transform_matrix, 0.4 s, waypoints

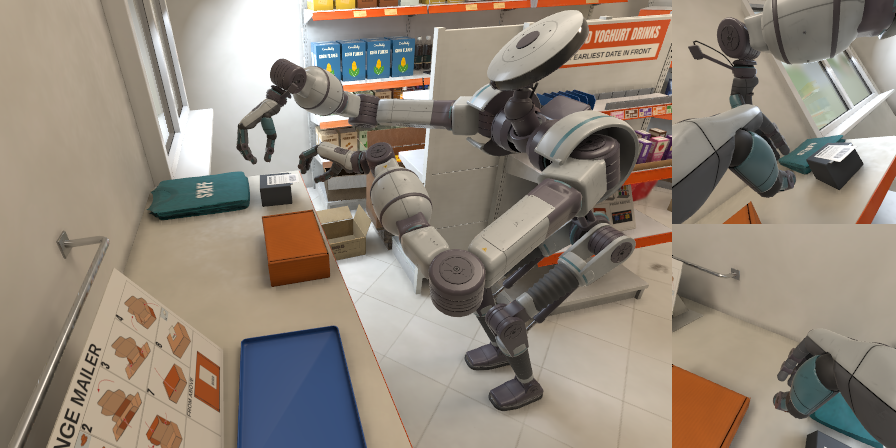R 890 -194 1047, 0 25 -97, 100 -1 -1, 20, tips 22 38 153, 30 78 155, 6 78 154. L 731 -211 966, 53 -44 -72, -63 37 -69, 29, tips 22 -33 153, 29 -83 155, 6 -83 154. Base. Camera 916 999 1509, -18 -84 -52, -97 23 -3
right matrix: 0.011 1.000 -0.003 0.890 0.968 -0.010 0.249 -0.194 0.249 -0.005 -0.968 1.047; gripper: 0.020; thumb: 0.022 0.038 0.153; index: 0.030 0.078 0.155; middle: 0.006 0.078 0.154
left matrix: -0.566 -0.629 0.532 0.731 -0.820 0.366 -0.440 -0.211 0.082 -0.686 -0.723 0.966; gripper: 0.029; thumb: 0.022 -0.033 0.153; index: 0.029 -0.083 0.155; middle: 0.006 -0.083 0.154
base: 0.000 0.000 0.000

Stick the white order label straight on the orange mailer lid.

right matrix: 0.010 1.000 -0.003 0.890 0.968 -0.009 0.250 -0.194 0.250 -0.005 -0.968 1.047; thumb: 0.022 0.038 0.154
left matrix: -0.560 -0.480 0.675 0.704 -0.781 0.035 -0.623 -0.348 0.276 -0.877 -0.394 0.918; gripper: 0.030; thumb: 0.021 -0.032 0.153; index: 0.029 -0.083 0.154
